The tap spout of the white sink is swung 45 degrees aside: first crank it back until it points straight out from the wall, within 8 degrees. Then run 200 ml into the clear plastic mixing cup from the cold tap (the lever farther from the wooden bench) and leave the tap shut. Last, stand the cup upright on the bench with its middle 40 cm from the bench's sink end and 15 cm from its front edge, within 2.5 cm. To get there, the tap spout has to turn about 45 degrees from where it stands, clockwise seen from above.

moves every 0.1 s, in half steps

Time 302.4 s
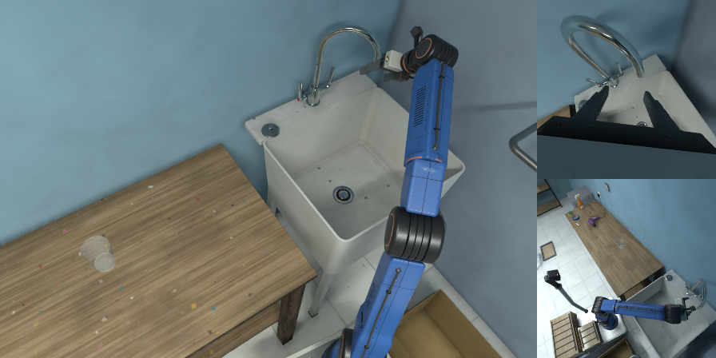C555 R588739525465575556593536510077

R522478528522488480500
R521482529522488480497
R515486532521488481500
R511492533521488481497
R506498533519488479500
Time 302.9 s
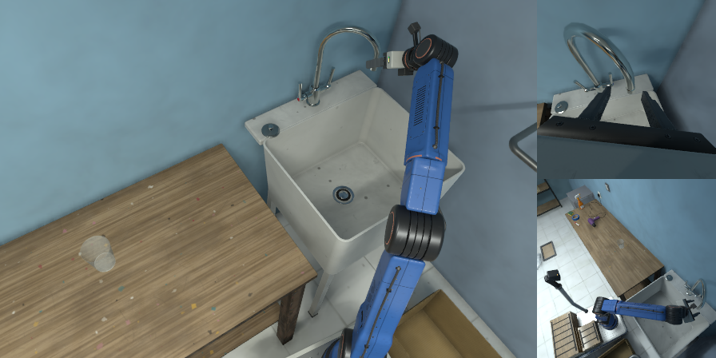C555 R592737534471569567595515526071

R502504532518490481496
R496510531518490483500
R492514532517492486497
R491520533511494491500
R488524533
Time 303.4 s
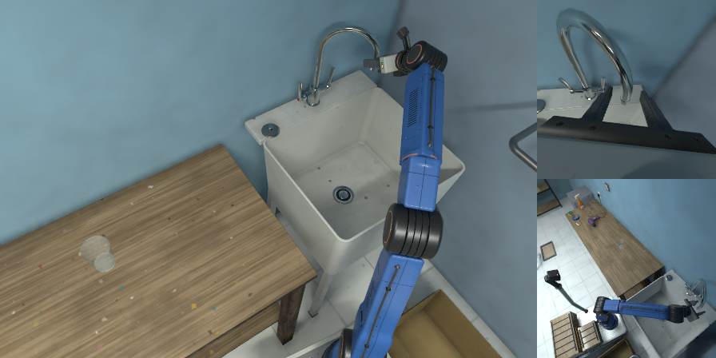C555 R591742544473563573594500534064

R490518523
R493504508
hold
R500496497502500499460
R500496497500500500460
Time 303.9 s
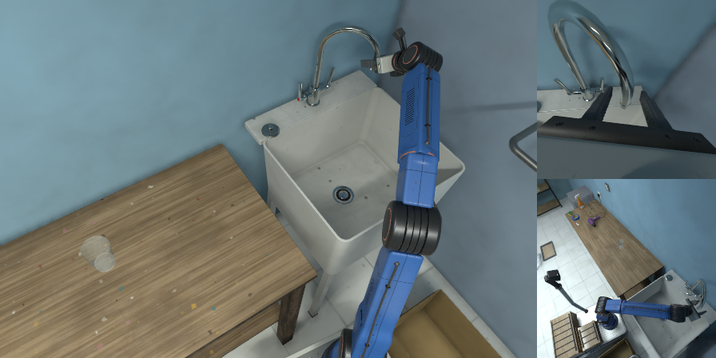C555 R590744546473563573594500534064

R499494496500500500460
hold
hold
R499496498500500500460
hold
hold
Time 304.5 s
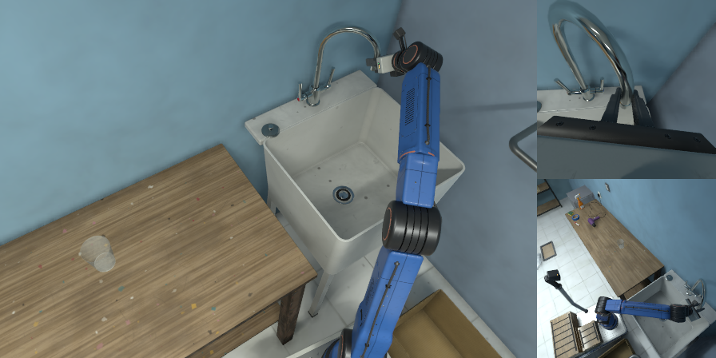C555 R590744546473563573594500534024

hold
hold
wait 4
R499492496
R499490493
hold
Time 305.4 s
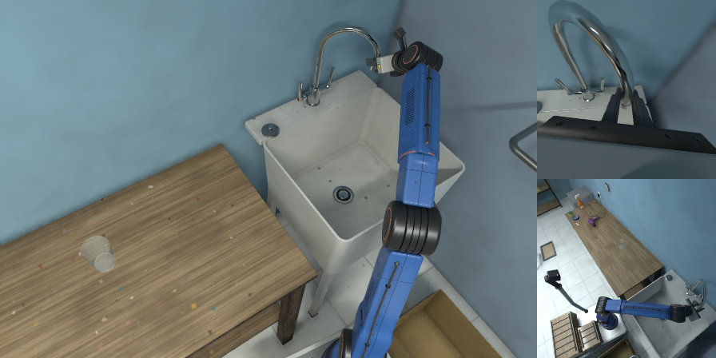C555 R590744546473563573594501534023

hold
R499490493502500499500
R498490484502506499500
R495490471502514499500
R491490456502524499500
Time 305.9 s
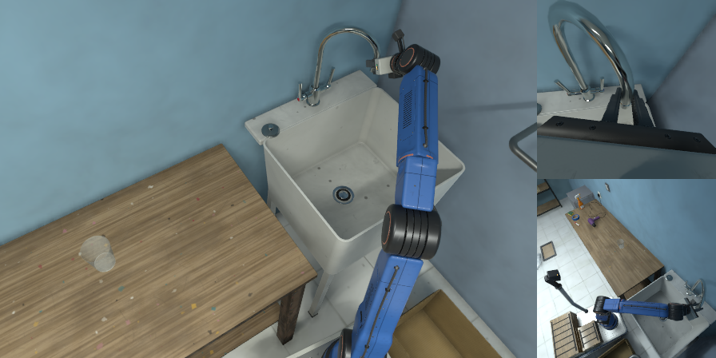C555 R589744543478563575596501528023

R485488446502530499500
R480488442500534500500
R477490442500534500500
R474490444500532500500
R469490445500532500500
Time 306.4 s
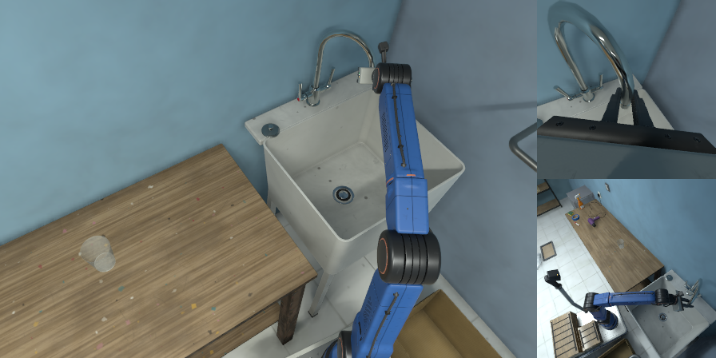C555 R585744530503563578600500496023

R466490448500534500500
R463490450500534500500
R460490453500532500500
R461490457500530500500
R468490467498522501500
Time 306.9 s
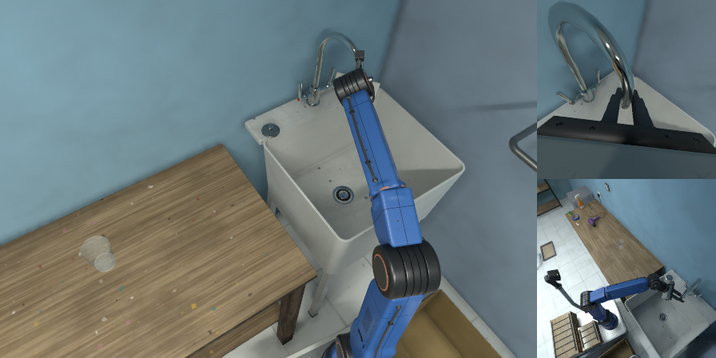C555 R576744518529562573593500463023

R477490477498514501500
R488490484500508500500
R495490491500502500500
hold
hold
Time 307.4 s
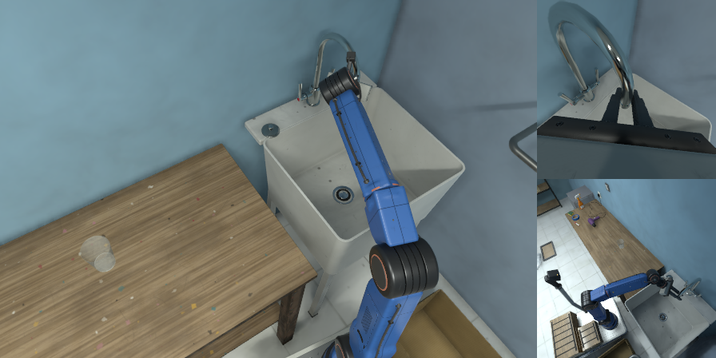C555 R573744515534563570590500456023

R498490494500498500533
hold
R498490494
hold
hold
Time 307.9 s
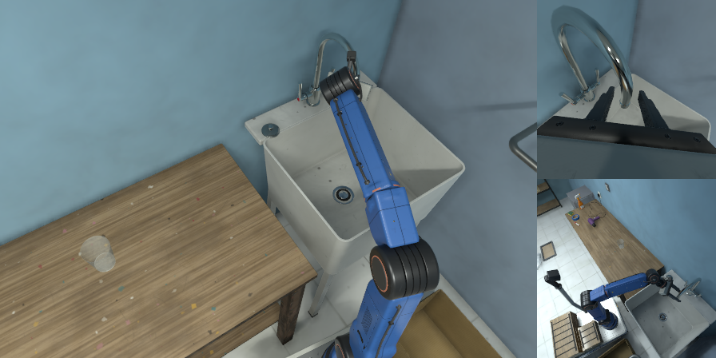C555 R573743515534563570590500457056

R499500498500500500500
R498496494500500500509
R489482480
R480466462500500500515
R465450441500498500500
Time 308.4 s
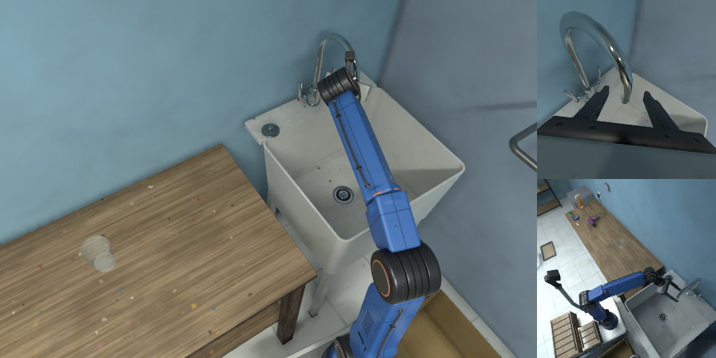C555 R570739510534563570590500457080

R451446426500494500507
R431456422500484500500
R414478428500476500518
R404496431498470501500
R399508435498466501500
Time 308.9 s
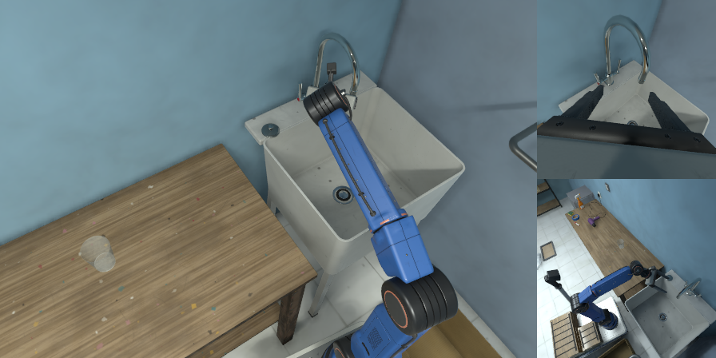C555 R549733490520563575597500475105

R397516439498464501500
R394522441498462501500
R394526444498462501500
R394526444498462501500
R394528444498460501500
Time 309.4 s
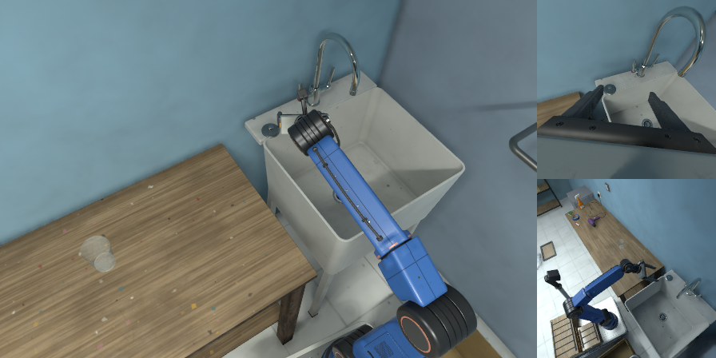C555 R522739475494563577600499508105

R393526442498460501500
R393526442498460501500
R391528441498460501500
R393526439498460501500
R393528439497460500500
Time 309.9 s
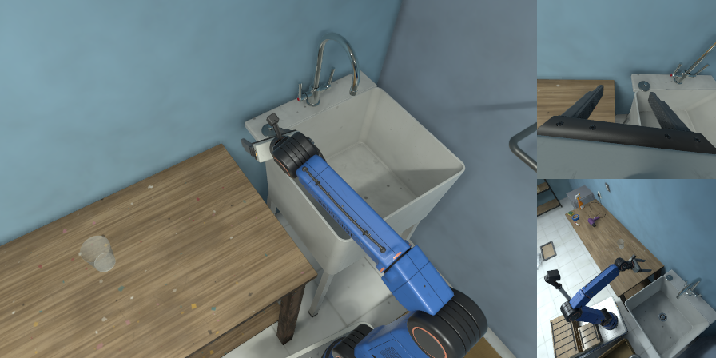C555 R494747459468564570591499542105

R394528441497460500500
R393528439498460501500
R395528438498460501500
R395526438498460501500
R395526438497460500500
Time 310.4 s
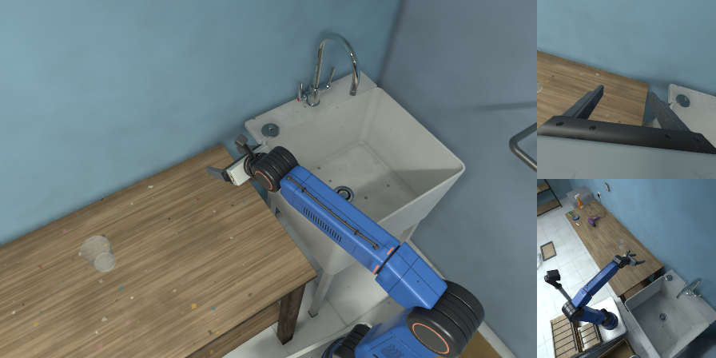C555 R467755442446565554570499571105

R396528437497460500500
R396528437498462501500
R396528437498462501500
R398528436500460500500
R398528436500460500500
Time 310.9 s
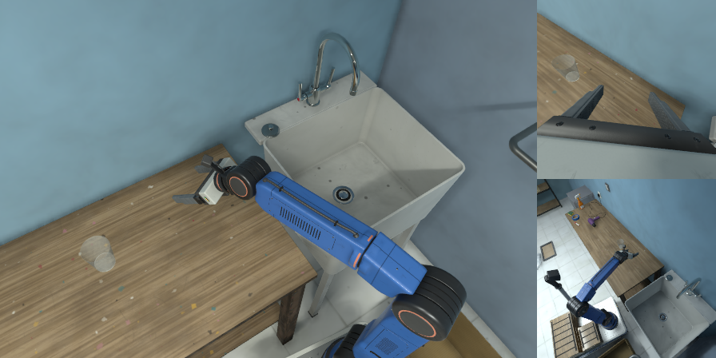C555 R440763425432565532542499591105

R398526436498460501500
R399526437498460501500
R399528437498460501500
R400528436500460500500
R400526436500462500500
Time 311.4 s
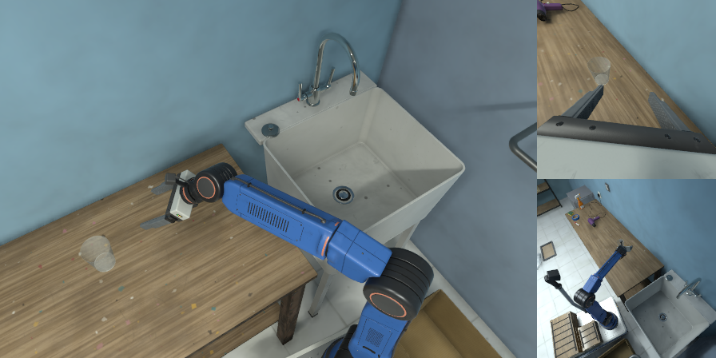C555 R414771408425566506507499600105

R402526435497462500500
R402528438498462501500
R407526441500462500500
R427520453500470500500
R451512467498480501500
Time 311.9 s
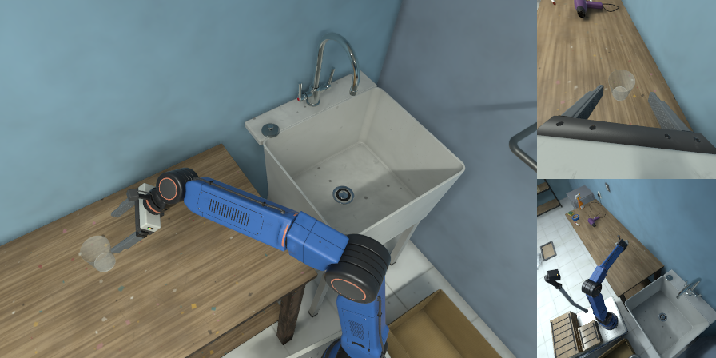C555 R392778393428567483477499597105

R476504483498488501500
hold
hold
R502496499
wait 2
R503498500
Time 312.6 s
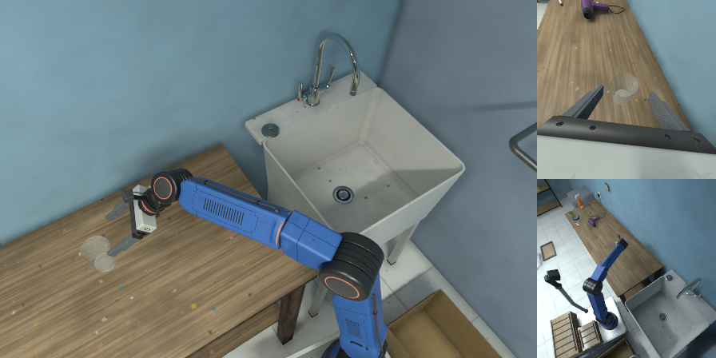C555 R390778392428566480474500596105

R504498502
hold
hold
hold
R487510493
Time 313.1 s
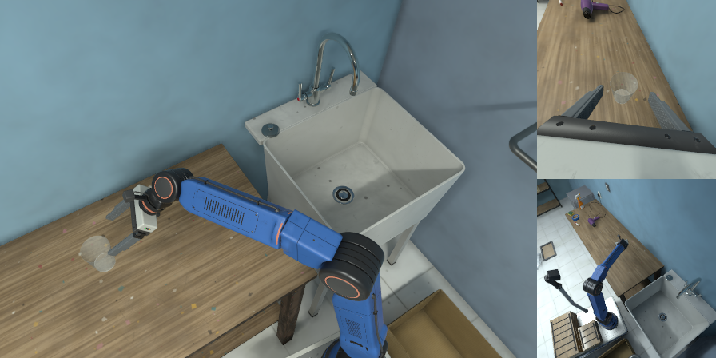C555 R390779392428566480474500597105

R472526487500500500497
R455544479
R444552475
R440554476
R445550480
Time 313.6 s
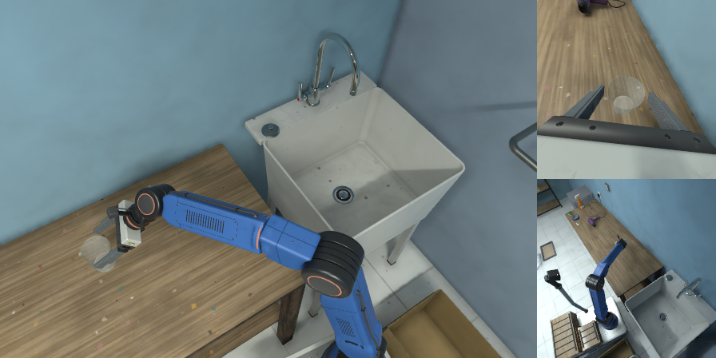C555 R376792386428567480474500597102

R458538485500500503497
R470526491
R486512496500500500497
R496500498
hold
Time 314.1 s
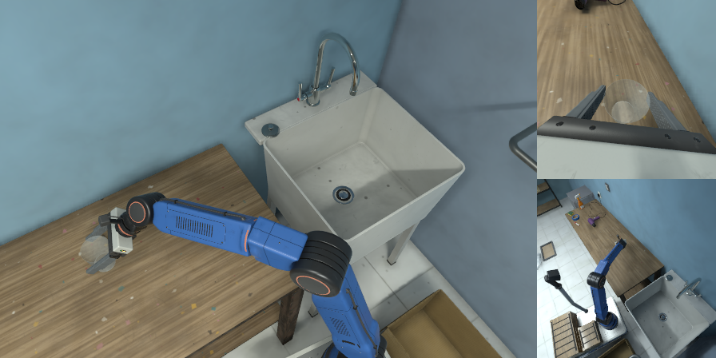C555 R370798385428567480474500597096

R503494500501500502497
hold
R502496499500500500497
R502496499
R502496499500500500497
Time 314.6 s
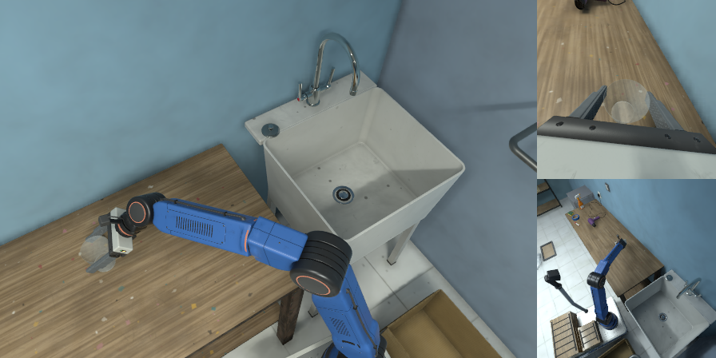C555 R370798385428566480474500596087

hold
R502496499500500500497
hold
R502494499500500500497
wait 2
R502496499500500500496
R502496499500500500509
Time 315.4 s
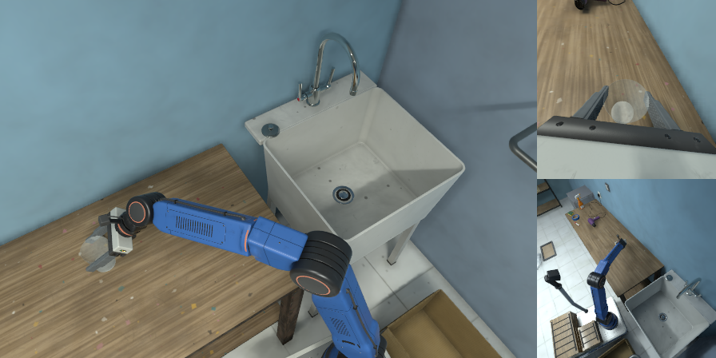C555 R370798385428567480474500596083

hold
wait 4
R507474502501502502500
R516452508
R535430518500506500500
R552422533500510500500
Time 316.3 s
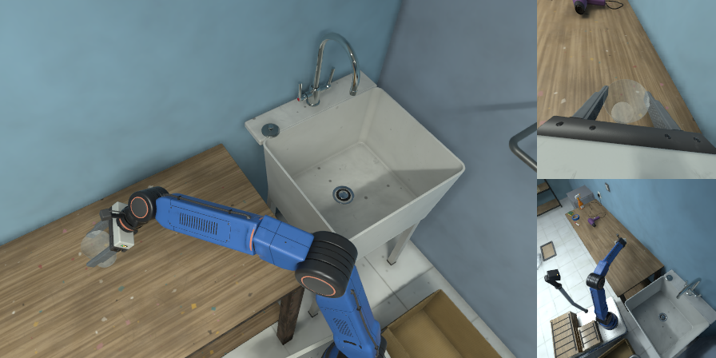C555 R374790387427566482476500597083

R572426545500512500500
R582440552500514500500
R589452557500514500500
R593460559500516500500
R596470559502516499500
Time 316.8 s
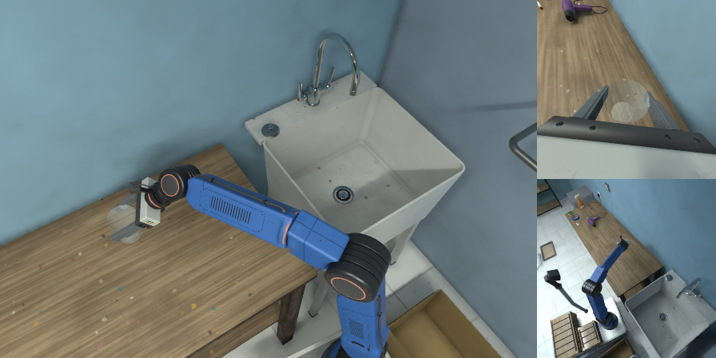C555 R395775402425566491488500599083

R596474559502516499500
R595480562500516497500
R595482562500516497500
R595484562502518499500
R597488561500518500500
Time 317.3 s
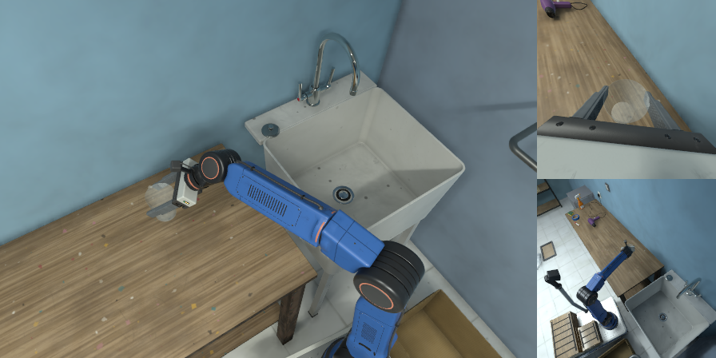C555 R420770419425566502503500600083

R598490562500516500500
R597492564502516499500
R595494562502518499500
R597494561500518497500
R598494562500516497500
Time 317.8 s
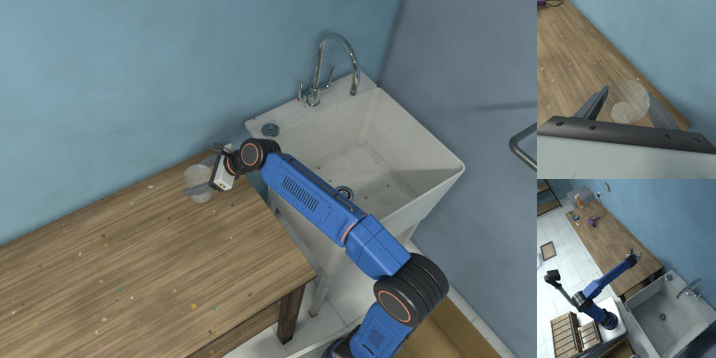C555 R446769436426566514518500598083

R598494562502516499500
R595494562502518499500
R595494562502518499500
R598496562500518497500
R598496562500518497500
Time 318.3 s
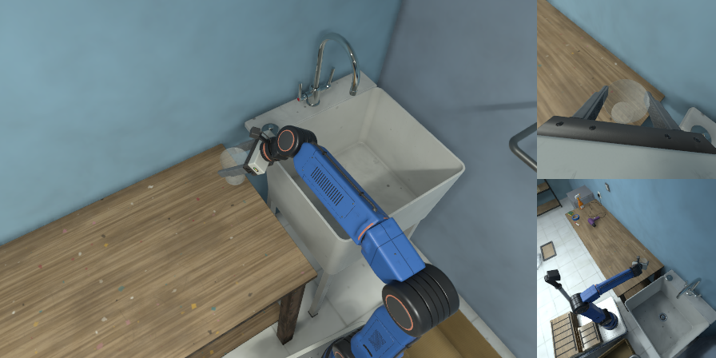C555 R472768454429566525533500594083

R597494564502516499500
R597494564500516500500
R597496564500518500500
R597498564502518499500
R595506562500518497500
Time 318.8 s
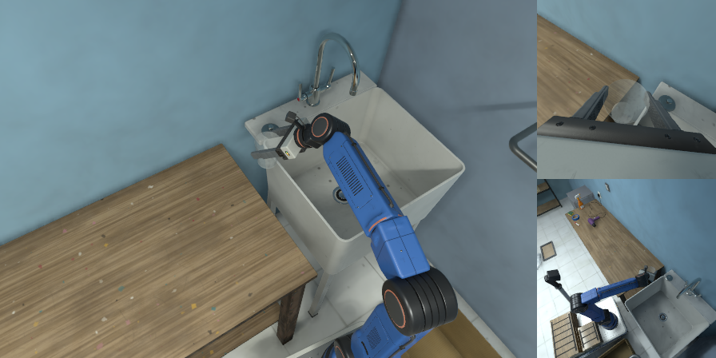C555 R498768472433566535547500588083

R595516562500518497500
R594528560502518499500
R590538559502518499500
R586548557502518499500
R581558553500516500500
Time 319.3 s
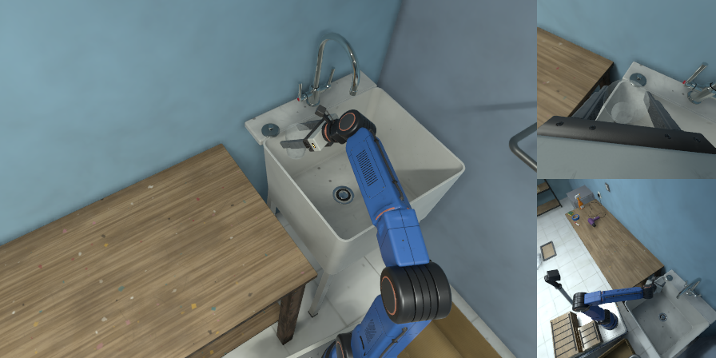C555 R523777488440566545560500580083

R578566550500516500500
R573572547500516497500
R566580542500516497500
R561586538500514500500
R557588536500514500500
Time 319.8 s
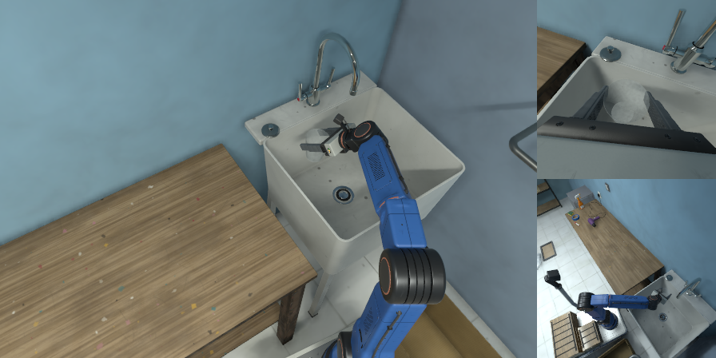C555 R542798501446566553570501571083

R553590534500512497500
R549594530500512497500
R548596528500512500500
R545596528500512500500
R544596526502512499500
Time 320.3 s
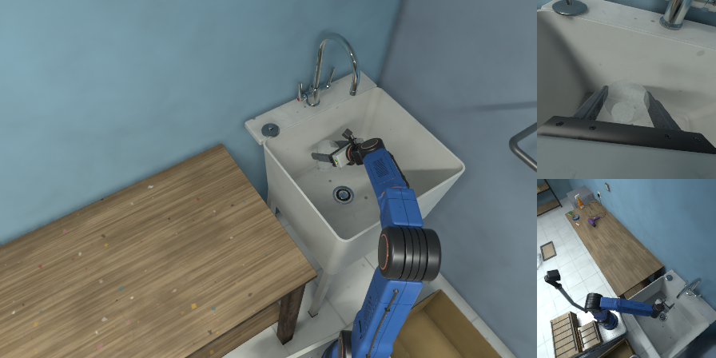C555 R555824510452566558577500563083

R541594526502512499500
R540588524500510500500
R533566519500508500500
R523542513500506500500
R508518504
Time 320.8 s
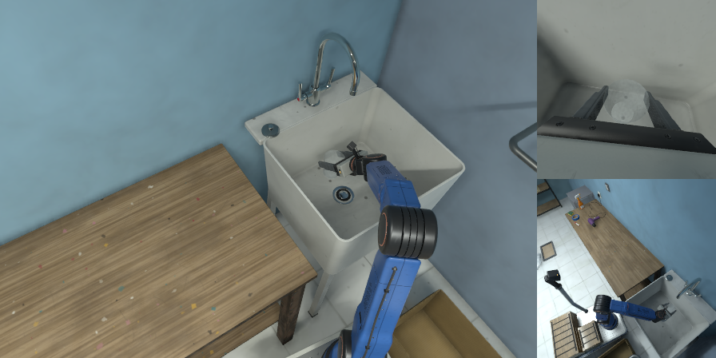C555 R565845516457566562582500557083

hold
R499496498
hold
R502496499
R504506502500502500500
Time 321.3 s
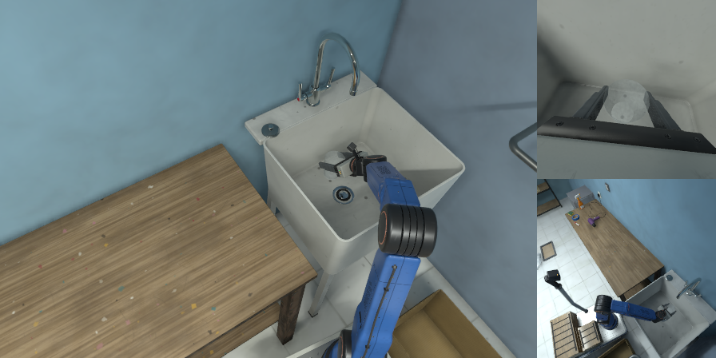C555 R565846516457566562583500556083

R508520504
R508538504
R504548502502502499500
R500546500
R500534497
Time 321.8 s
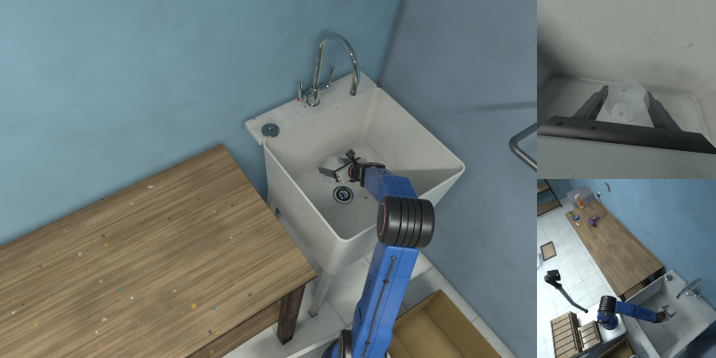C555 R567858517459566563583500555083

R500520497
R499514498500500500528
R499506498
hold
hold
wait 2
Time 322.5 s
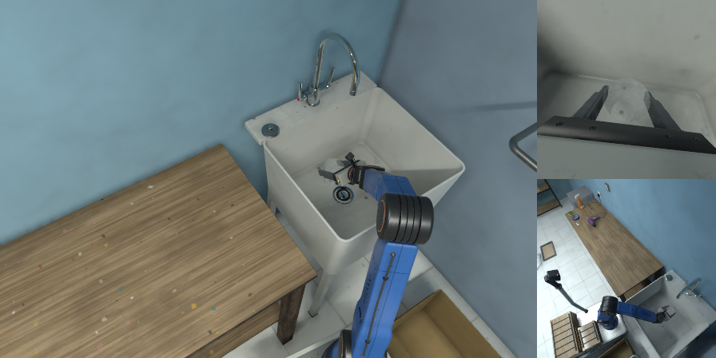C555 R567861517459566563584500555083

hold
hold
hold
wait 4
R499494498
R498494497
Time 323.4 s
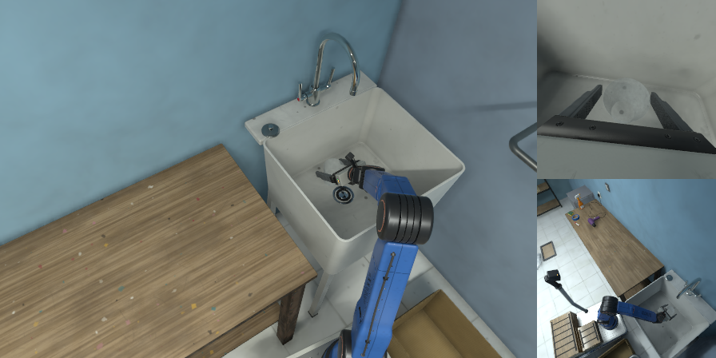C555 R567861517459566563583500555111

R498494497
hold
hold
R502478493
R507456487
R512428480
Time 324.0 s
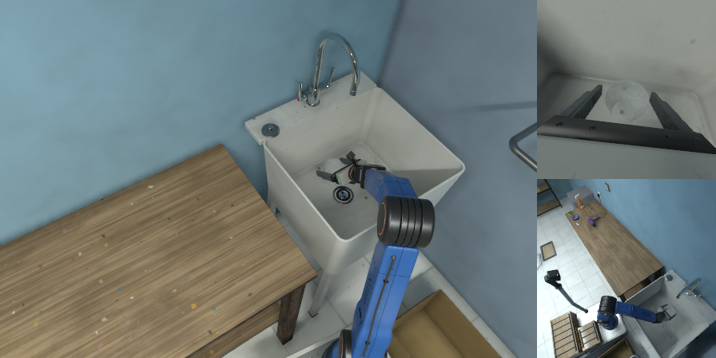C555 R567857516459566563583500555111

R515412478500498500493
R514398492498496501500
R510396513500496503485
R507396528500494503500
R504398537501492504490
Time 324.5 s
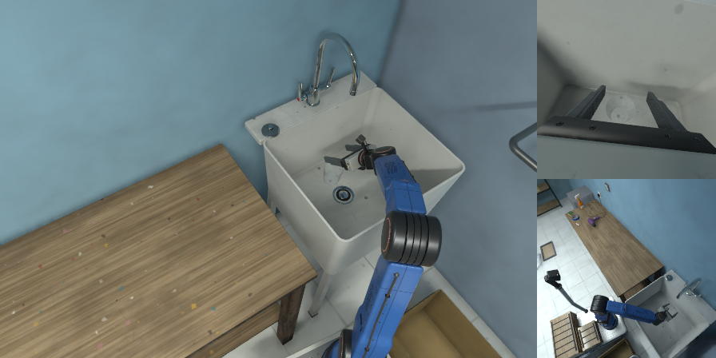C555 R570832517455566561582502558096

R502400544499492506500
R499404547499492506491
R497404551499492506500
R498406552502492506491
R498406552502492506500
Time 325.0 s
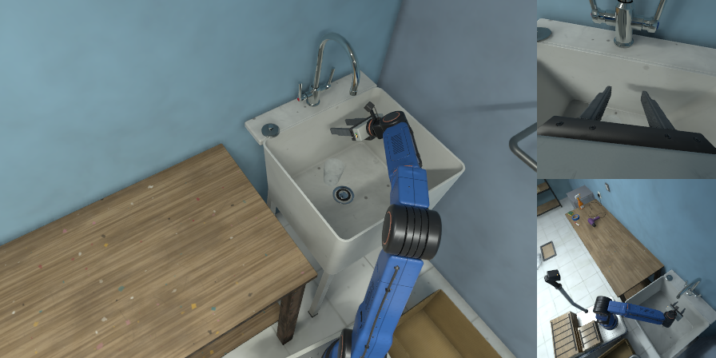C555 R570807530448564557577506564069

R497406554499492506491
R497406554499492506500
R495410555501492507492
R491414556501492507500
R485424555499492506494
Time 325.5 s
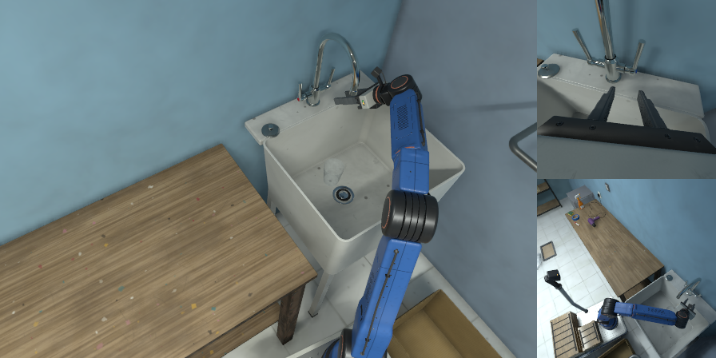C555 R569784545441562551571511569052

R476434557501494504500
R469444558501494504500
R458462554
R455482549502498503500
R457494536502498503500
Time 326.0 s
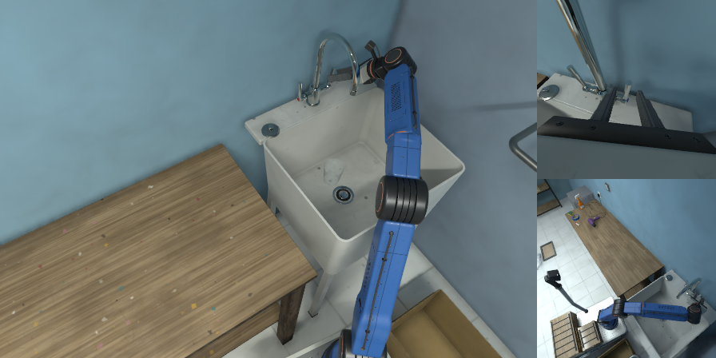C555 R560773560437561548568513573046

R467502526501500502497
R482498512501500502500
hold
hold
R498494497500500500460
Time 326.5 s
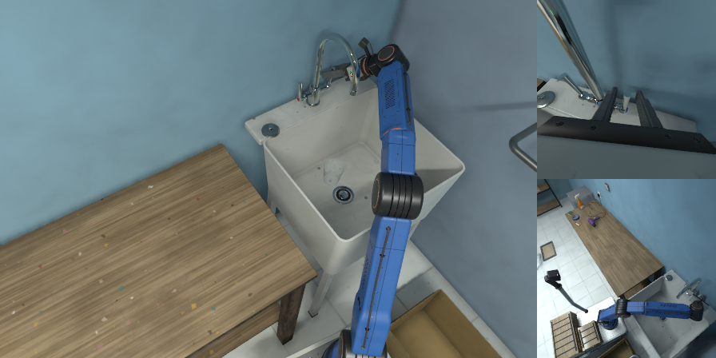C555 R556773564436560548567514573043

R498496497500500500460
R498496497500500500485
hold
hold
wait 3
R500494490509500508500
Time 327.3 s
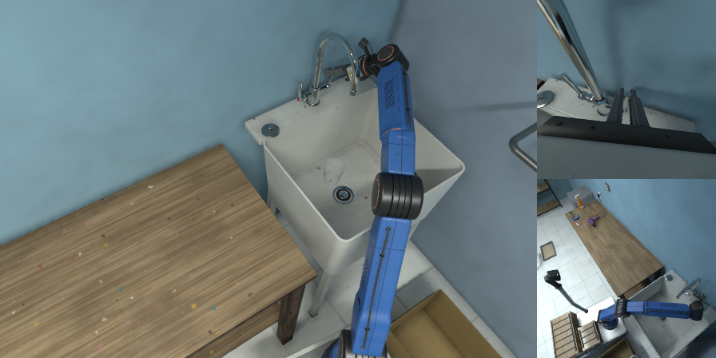C555 R556773564437560548567512573013

R502492486520498515500
R505492481525498518500
R507494479527498517500
R505494478528500519500
R507496477528500519500
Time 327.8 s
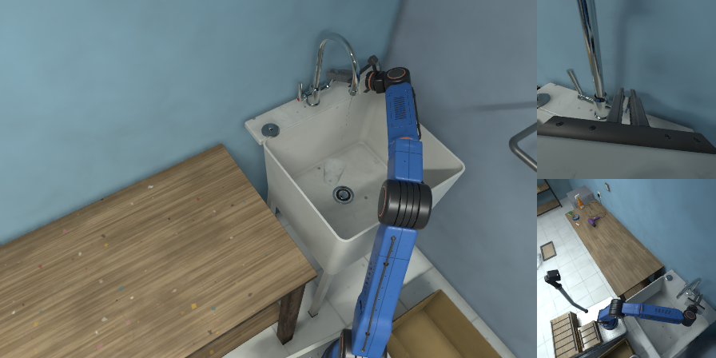C555 R558772561428535560566505575013

R507498477528498519500
R505500478527498517500
R505502481524498514500
R502502483519498511500
R500502487509498505500
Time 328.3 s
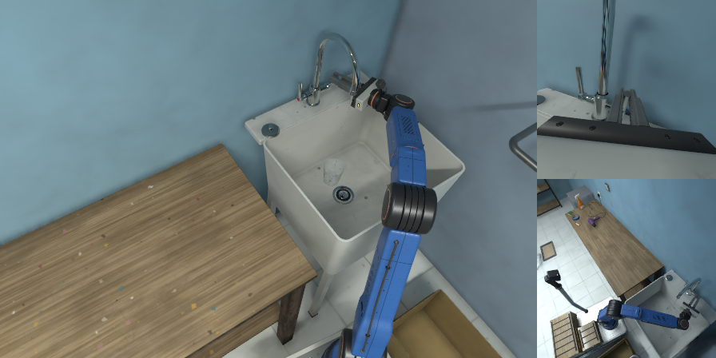C555 R561772558425506566566497575013

hold
hold
hold
hold
hold
